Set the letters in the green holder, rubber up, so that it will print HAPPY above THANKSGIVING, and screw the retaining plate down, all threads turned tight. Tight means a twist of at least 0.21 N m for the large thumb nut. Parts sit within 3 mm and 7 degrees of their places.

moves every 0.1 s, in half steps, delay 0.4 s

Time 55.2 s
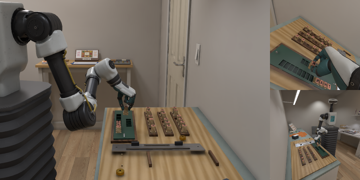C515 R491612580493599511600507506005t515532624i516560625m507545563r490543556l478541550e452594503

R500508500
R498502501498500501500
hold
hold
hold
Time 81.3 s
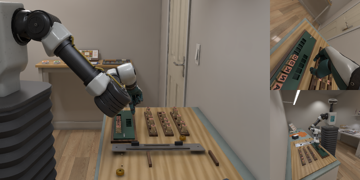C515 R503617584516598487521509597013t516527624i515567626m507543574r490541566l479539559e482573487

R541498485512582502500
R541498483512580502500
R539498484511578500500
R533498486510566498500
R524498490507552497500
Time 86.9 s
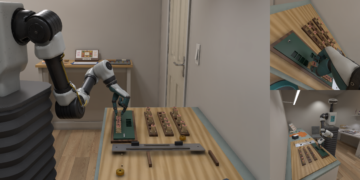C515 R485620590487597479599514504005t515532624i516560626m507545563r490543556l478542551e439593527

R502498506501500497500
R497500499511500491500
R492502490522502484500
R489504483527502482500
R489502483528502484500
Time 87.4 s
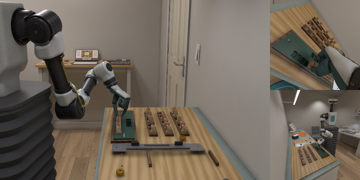C515 R485622590487597479599514504005t515532624i516560626m507545563r490543556l478542551e439593527

R490508487521500487500
R492512492512500493500
R495510498
hold
hold
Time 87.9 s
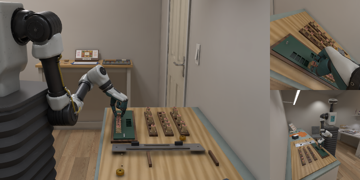C515 R484623588498600497600502504005t515532624i516560626m507545563r490543556l478542551e434596517

R498500501t501510497i502489496
R498502501t500503499i500496499
R498500501t500499500i500501500
R498496501t500497500i499503500
R498484501t500495500i499505500
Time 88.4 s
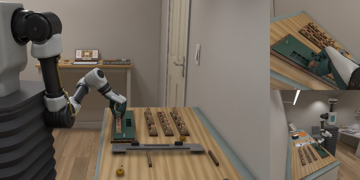C515 R484624587501600500600499504005t515532624i516559626m507545563r490543556l478542551e432597513

R502470499t500494500i499508500m500499505r500500503l501498504
R521460493496500500500t500498500i500505500m500499504r500499504l500499503
R546458485491500499500m499499508r500498507l501498505
R577470477484500498500r500499504l500500503
R598484470478500498500m500501504r500501503l500500503
R608494468476500499500m500500502r500500502l500500502
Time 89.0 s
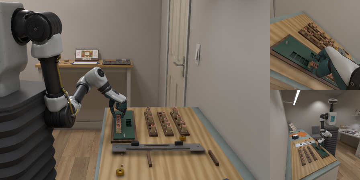C515 R484621587501600500600499504015t515525625i515567626m507544565r490542558l478540553e434597514

R610496467476500499500m500500502
R609496465476500499500m500500502r500500502l500500501
R607496466476500499500m500500502r500500502l500500501
R607496466478500498500r500499501
R604498468478498498500r500499501
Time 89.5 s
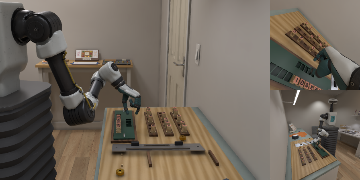C515 R506617580501599485600500504014t515526625i515568626m506543572r490541564l478540558e458591513

R589496474481498497500
R569496478484500498500l501499501
R544498486490500498500
R527502491495500498500
R511500495
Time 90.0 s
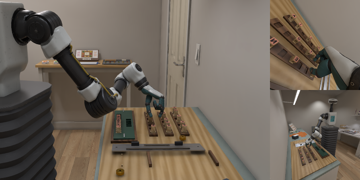C515 R532617571501594465600501505014t515526625i515568626m506543574r490540566l478540559e474581514

hold
hold
R497498499
hold
hold
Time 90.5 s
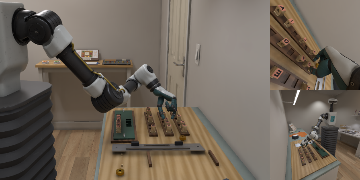C515 R541617568502591460600500505014t515526625i515568626m506543574r490540566l479539560e476579516

R497516499
R496534500
R496538500
R496528502t500506500i500493500
R498512501
Rt500505500i500493500
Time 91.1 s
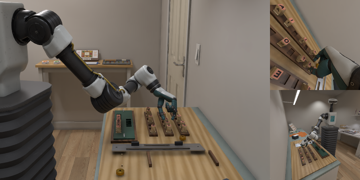C515 R541620568502591460600500505014t515526625i515568626m506543574r490540566l479539560e476580516

R497496499500500500500t500505500i501493500
Rt500503499i501495499
Rt501508498i502491497m500500498r500500498l500501498
Rt501513496i502487495m500500497r500500497l501500497
Rt501514495m500500497l501500497
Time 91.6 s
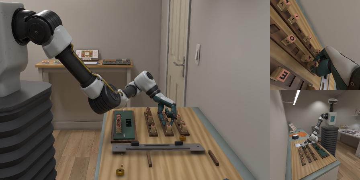C515 R541625568502591460600500505006t515531625i515562626m506543574r490540566l479539560e473581517

R498494501t501516495i502486495m500500497r500500497l501500497
R498484501m500500497r500500497
R498468501500498500500t501514496m500500497l500500498
R493444503500492500500t502514496m500500497r500500497l500500498
R482428510500480500500
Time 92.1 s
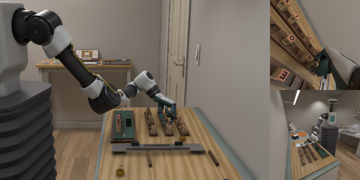C515 R541625568502591459600500505004t515532624i516560626m506544571r491540563l479539556e473581517

R461440527501456502500m500500497r499500497l500501498
R443464541503432503500
R432486550503418503500m500500497r500501498
R430494551502414504500m500501498l500501499
R430498551502414506500
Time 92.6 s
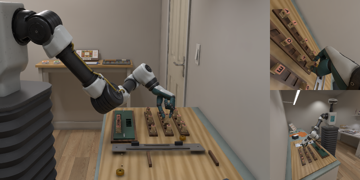C515 R539615570505592460599500514005t515532624i516560626m507544567r491540559l479539553e476580515

R431500553502414506500m500501499r499501499l500501499
R433498552502414506500
R433498552500414506500
R433498552500412506500r500502499
R433498552500412506500
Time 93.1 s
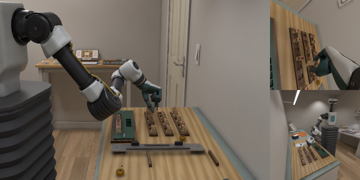C515 R523612584528593475563502578005t515532624i516560626m507545563r490541557l478541551e475581500

R435498551500414504500
R436498550498414505500
R439498541500412504500
R444498528500412506500
R452498505503410507500
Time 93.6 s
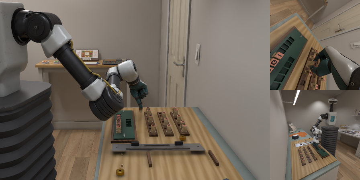C515 R507612597535594497495504600005t515532624i516560626m507545563r490543556l478541551e478579497

R458498487506410508500
R462496477506410508500
R463496474505412511500
R464496476503410512500
R465500478501414513500
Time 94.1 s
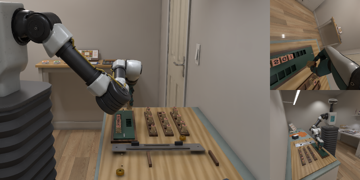C515 R494613602524595521429502570005t515532624i516560626m507545563r490543556l478541551e485572500

R472514484494428516500
R482528488485448517500
R491532493483470516500
R496526495485488511500
R497514497492496506500
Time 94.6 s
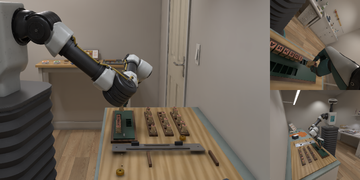C515 R485613597496595530400494508005t515532624i516560626m507545563r490543556l478541551e487571509

hold
hold
hold
hold
R500500494496502502500
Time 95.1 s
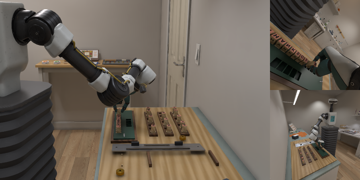C515 R484619596484597520401485494005t515532624i516560626m507545563r490543556l478541551e481574520

R502504488495502504500
R502506488
R500506494
R499504498
R499502503
R502498504
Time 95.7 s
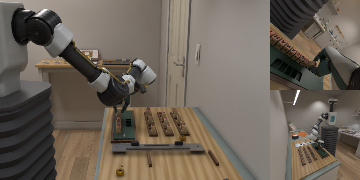C515 R484620594483597518401484496005t515532624i516560626m507545563r490543556l478541551e481574520

R502498504502500499500
R498500496512502493500
R494502490524502486500
R489504483529502481500
R489506483527502482500
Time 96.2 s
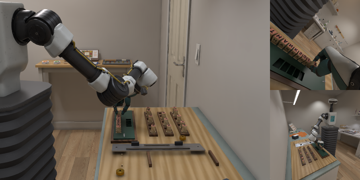C515 R485621595483597518402483496005t515532624i516560626m507545563r490543556l478541551e481574520

R491510489519502488500
R493512494512500493500
R495508498
hold
hold
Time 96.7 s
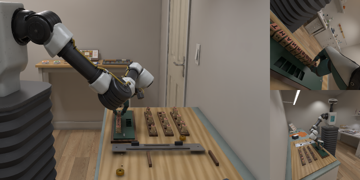C515 R484623593494593536400496495005t516532624i516560626m507545563r490543556l478541551e484573505

hold
hold
hold
R497498497
hold
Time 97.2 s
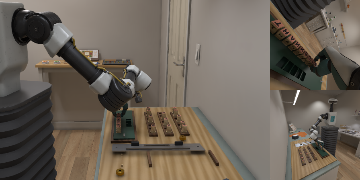C515 R483625593496592539400498495005t515532624i516560626m507545563r490543556l478541551e484573503

hold
hold
Rt502507498i501493498
R497500499t501500500i500499500
R497498499t500498500i500502500
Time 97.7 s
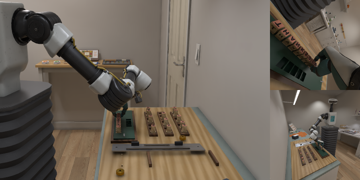C515 R483625592496592539400498495005t515532624i516560626m507545563r490543556l478541551e484573503

R497494499t500496500i500504500
R498482501t500494500i499508500m500500502r500499502l500499501
R501472502500504500500i499507500m500501504r500497503l501497503
R509462511496518502500t500499500i500503500m500500505r500498506l501498505
R520458522492536501500m500498507r500499504l500499503
R532468536489556505500l500500502
R542484543485570506500i500499499r500500502l500500502
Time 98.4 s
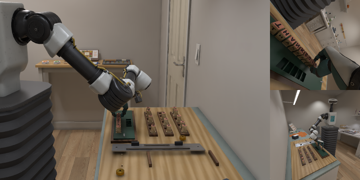C515 R483624592496592539400498495012t515527625i515564626m507545564r490543556l478541551e485573503

R546494548485578511500m499500502
R547496550486580512500m499500502r500500502l501500502
R549496549488580514500r500500502l501500502
R551496544490580513500r500500502
R558496534491582510500r500500502
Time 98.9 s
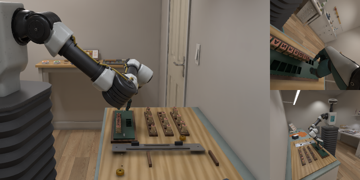C515 R491617599507595530407495535014t515526625i516567625m507543572r490540562l478539557e487570504

R564498523493584509500l500500501
R568496513495584509500
R570496506495584509500
R572496502495584509500
R572496502498582510500
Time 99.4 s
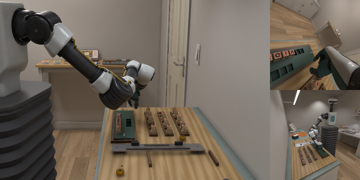C515 R504617608511598514450493586014t515526625i516567625m506543574r490540565l479539559e484574508

R574498502499584509500
R572498502499584509500
R574498502501584508500
R574496500502582510500
R574498500504582509500
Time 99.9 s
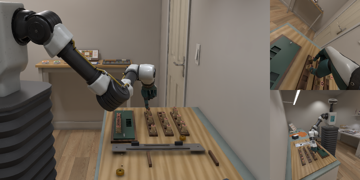C515 R522617609507600504518495598014t515526625i516567625m506543574r490540566l479539560e481576512

R574496500505584507500
R571498499507584506500
R568496498507580506500
R558498498506568504500
R544498497505552502500
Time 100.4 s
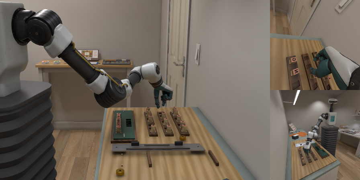C515 R540617610500600504577498564014t515526625i516567625m506543574r490540566l479539560e477575526

R527500497503536501500
R516500496502522499500
R506500498500512500500
hold
hold
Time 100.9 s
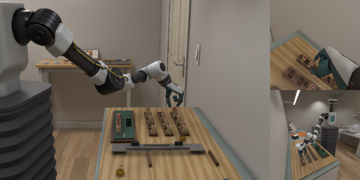C515 R554617610499600510599500515014t515526625i516567625m506543574r490540566l479539560e476569540

R497494497
R497494497
hold
hold
hold
hold
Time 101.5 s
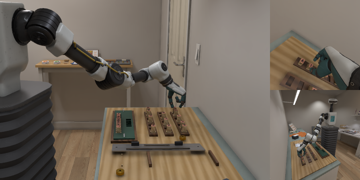C515 R557618610499599510600500505014t515526625i516567625m506543574r490540566l479539560e476566545

R497494497
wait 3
R497514497
R497530497
R496536500
R496524500
R496512500
R497502497
hold
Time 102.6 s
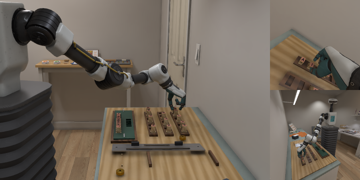C515 R557623610499599510600501505014t515526625i516567625m506543574r490540566l479539560e475566546

Rt500505500i500497500
hold
Rt500505500i500496500
Rt500505500i500496500
Rt500505500i500496500
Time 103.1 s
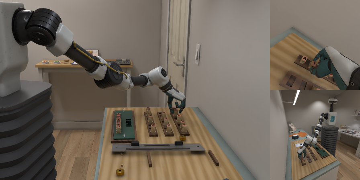C515 R556625610499599510600500505014t515526625i516567625m506543574r490540566l479539560e474565547

Rt500500499i500496500
Rt500504499i500496499
Rt501509497i501492497m500500498r500500498l500501498
R497492497t501514496i501489496m500500497r500500497l501500497
R497482497r500500497l501500497
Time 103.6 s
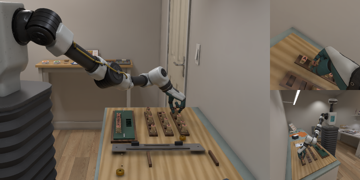C515 R556625610499599510600500505006t515532625i516563626m506543574r490540566l479539560e474565547

R497468497t501513496i502489497m500500497r500500497l501501497
R490446496m500500497r500500497l501500497
R476430495m500500497r500500497l500500498
R440438492498498501500m500500497r500500497l500500498
R406462487496498502500
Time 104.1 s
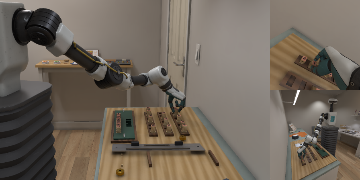C515 R556623610499599510600500505004t515533624i515561625m506543571r490540562l479539556e475566546

R384486486495498504500m500500497r500501497l500501498
R379494485493500505500
R379498485493500505500m500500497
R379498485493498505500m500501498r499501499l500501499
R379500485495498504500
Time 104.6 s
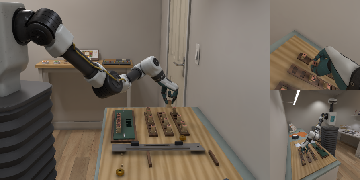C515 R541612608499600509600501506004t515534624i516562625m506544566r490541558l479540553e472575535

R377500486495498504500
R377500486495500504500r500501499
R377500486493500505500
R382502486492500506500
R388510486488498507500
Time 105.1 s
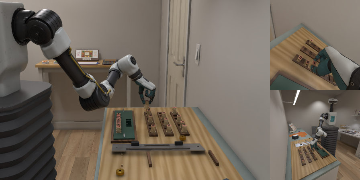C515 R512612605496600504600504506004t515534624i516562625m506544563r490542556l478541551e459586530

R422522489485500511500
R458530492483500511500
R488528496484500509500
R497520497490500506500
R499508498495500504500
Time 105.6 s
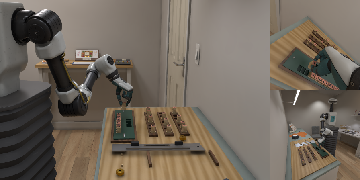C515 R486614601491599496599510506004t515534624i516562625m506544563r490543556l478541551e438592531

R497500499
hold
hold
hold
hold
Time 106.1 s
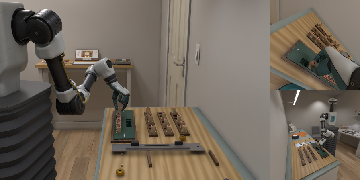C515 R484619601485598489599515505004t515534624i516562625m506544563r490543556l478541551e438591533

hold
hold
R500498500
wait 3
R495502493501502493500
R495508487502504488500
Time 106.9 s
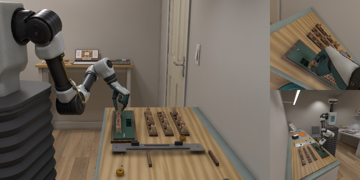C515 R484619601485598489599515505004t515534624i516562625m506544563r490543556l478541551e438591533

R493510488
R497506493500502496500
R499504498
R501504502
R502500504t502512497i501488496r500501500
R502498504501500497500
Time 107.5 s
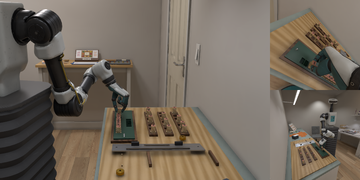C515 R484621599490599490599510503004t515534624i516562625m506544563r490543556l478541551e436593531

R498500496511500491500
R494502490524502484500
R489504485529502481500
R489506485528502484500
R491510489519500488500
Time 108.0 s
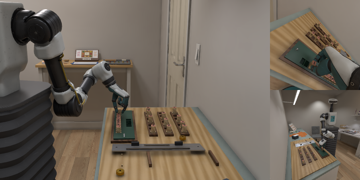C515 R485622600491599490600509503005t515533624i515561625m506544563r490543556l478541551e435593530

R492514492512500493500
hold
hold
hold
R499502498t501507498i501494498
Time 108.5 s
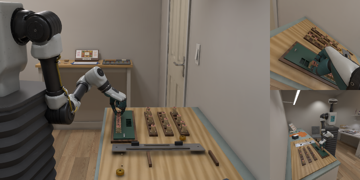C515 R483624598504599509600496503004t515533625i515561625m506544563r490543556l478541551e429597519

R499504498t500499500i500499500
R497502499t500498500i500502500
R498498501t500496500i500504500
R498482501t500494500i500506500m500500502r500499502l500499501
R503468501m500499505r500500504l501497503
R525456507498500501500t500497500i500502500m500499504r500499504l501498505
R550456516496500502500m500499507r500497504l500499503
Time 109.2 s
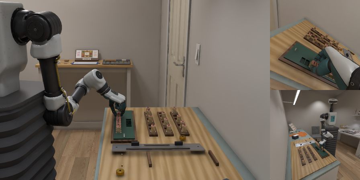C515 R483625598504599511600495503008t516531625i515563625m506544563r490543556l478541551e429597518

R582466526493498503500m500500505r500497504l500500502
R604484532490498502500t500501500m500500505r500499505l500500502
R617494536490498502500
R614496535491498504500m500500502r500500502l501500502
R597494529493498503500r500500501l501500502
